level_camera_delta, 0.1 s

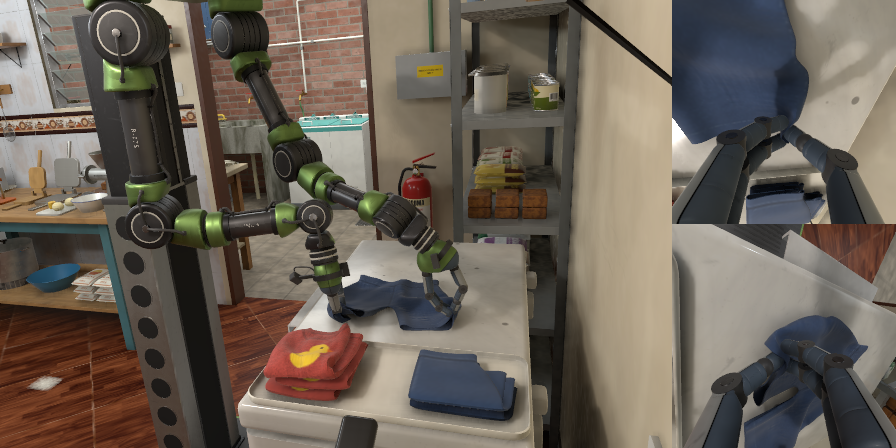R -44 550 1103, 10 89 44, -7 -44 90, 0, tips 0 -6 146, 12 5 146, -12 5 146. L 204 551 1051, 17 97 -18, 95 -21 -25, 0, tips 0 8 146, 12 -4 146, -12 -3 147. Base. Camera 598, -3 30 95, 100 9 0

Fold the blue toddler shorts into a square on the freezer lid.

R496514490499501502501t500516492i500490495m500488495 L496513487499502501500t500483492i500511495m500513494 B500500500
